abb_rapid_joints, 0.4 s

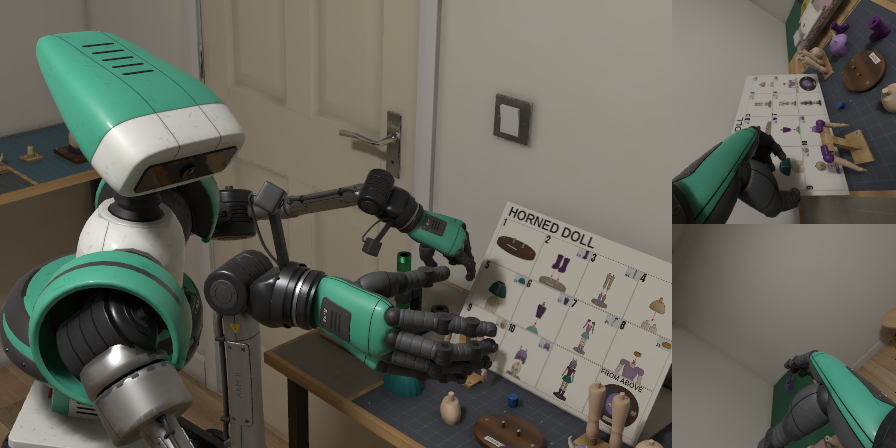R joints 48 35 31 135 22 -96 97, 453 -440 543, 97 24 -3, 24 -97 -5, 96, tips 15 -12 123, 21 106 124, 4 106 125, -13 107 122, -28 104 102. L joints 33 58 -16 119 38 -72 1, 560 324 184, 28 38 -88, -90 43 -10, 28, tips 15 -17 124, 15 -76 125, 6 -44 74, -10 -41 65, -22 -39 59. Torso joints 203. Base. Camera 319 -1278 1003, 2 91 -41, 100 -2 0
T_ROB_R: MoveAbsJ [48.2,34.7,31.2,135.5,22.3,-96.3,96.5], vmax, fine, tool0;
T_ROB_R: g_MoveTo 96.0;
T_ROB_R: Set_thumb [15.0,-12.0,123.1];
T_ROB_R: Set_index [21.1,105.7,124.2];
T_ROB_R: Set_middle [3.9,106.3,125.3];
T_ROB_R: Set_ring [-12.5,106.7,121.6];
T_ROB_R: Set_little [-28.1,104.4,102.2];
T_ROB_L: MoveAbsJ [33.4,58.4,-16.5,119.0,37.8,-71.6,0.9], vmax, fine, tool0;
T_ROB_L: g_MoveTo 27.6;
T_ROB_L: Set_thumb [14.9,-17.4,124.5];
T_ROB_L: Set_index [14.9,-76.3,125.0];
T_ROB_L: Set_middle [6.0,-43.8,74.2];
T_ROB_L: Set_ring [-9.6,-40.7,65.3];
T_ROB_L: Set_little [-21.6,-38.9,59.4];
Set_torso [202.5];
Set_base [0.0,0.0,0.0];

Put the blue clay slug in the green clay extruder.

T_ROB_R: MoveAbsJ [48.1,34.6,31.3,135.5,22.4,-96.2,96.5], vmax, fine, tool0;
T_ROB_L: MoveAbsJ [46.2,43.5,-29.1,109.1,31.6,-72.0,-3.7], vmax, fine, tool0;
T_ROB_L: g_MoveTo 27.9;
T_ROB_L: Set_thumb [15.0,-16.8,124.4];
T_ROB_L: Set_index [14.8,-76.1,125.0];
T_ROB_L: Set_middle [5.9,-43.8,73.9];
T_ROB_L: Set_ring [-9.7,-40.7,65.5];
T_ROB_L: Set_little [-21.2,-39.3,58.6];
Set_base [0.0,-0.1,0.0];
